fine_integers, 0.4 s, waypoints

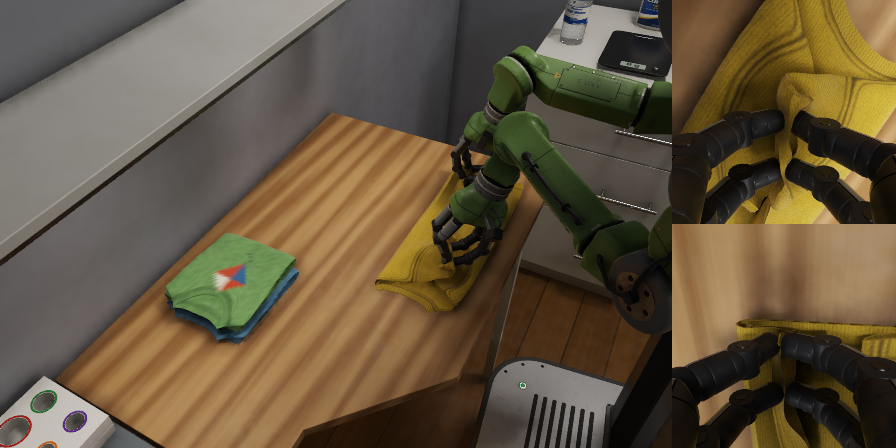R 363 -220 27, 26 -3 -97, -96 12 -26, 0, tips 18 -9 145, 18 5 143, -18 7 144, -18 -8 144. L 337 39 40, 31 15 -94, 85 40 34, 0, tips 17 9 144, 18 -7 143, -18 -7 144, -18 8 144. Base. Camera 209 790 802, 31 -67 -68, -92 -39 -4
36275,-21974,2747,-19489,22164,-2944,0,1828,-915,14497,1842,549,14343,-1842,736,14383,-1842,-806,14449,33709,3948,3980,15664,24692,4361,0,1749,881,14418,1842,-713,14326,-1842,-749,14373,-1842,796,14364,0,0,0

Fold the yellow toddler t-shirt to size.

36225,-21976,2672,-19473,22170,-2939,0,1831,1969,12612,1842,-3127,11575,-1842,-3039,11602,-1842,3192,11517,33631,3958,3700,15634,24709,4288,0,1812,-1826,12712,1842,2952,11647,-1842,3046,11578,-1842,-2979,11659,4,1,0
